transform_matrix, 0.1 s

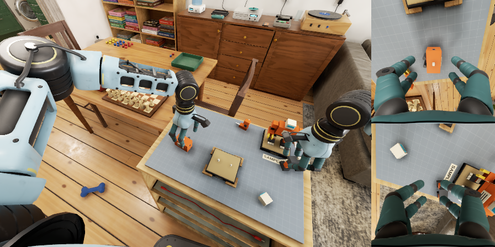R 451 -251 130, 2 1 -100, 98 19 2, 29, tips 19 -24 130, 19 21 130, -19 21 130, -19 -21 130. L 480 118 97, 0 0 -100, -94 34 0, 67, tips 19 42 131, 19 -42 131, -19 -42 131, -19 42 131. Base. Camera 129 20 574, 64 17 -75, 26 -97 0
right matrix: -0.193 0.981 0.019 0.451 0.981 0.193 0.009 -0.251 0.005 0.020 -1.000 0.130; gripper: 0.029; thumb: 0.019 -0.024 0.130; index: 0.019 0.021 0.130; middle: -0.019 0.021 0.130; ring: -0.019 -0.021 0.130
left matrix: -0.343 -0.939 0.001 0.480 -0.939 0.343 0.002 0.118 -0.002 0.000 -1.000 0.097; gripper: 0.067; thumb: 0.019 0.042 0.131; index: 0.019 -0.042 0.131; middle: -0.019 -0.042 0.131; ring: -0.019 0.042 0.131
base: 0.000 0.000 0.000

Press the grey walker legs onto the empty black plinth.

right matrix: -0.227 0.971 0.070 0.483 0.974 0.226 0.016 -0.289 0.000 0.072 -0.997 0.129; gripper: 0.042; thumb: 0.019 -0.029 0.131; index: 0.019 0.029 0.132; middle: -0.019 0.029 0.132; ring: -0.019 -0.029 0.132
left matrix: -0.343 -0.939 0.001 0.481 -0.939 0.343 0.002 0.117 -0.002 0.000 -1.000 0.097; gripper: 0.068
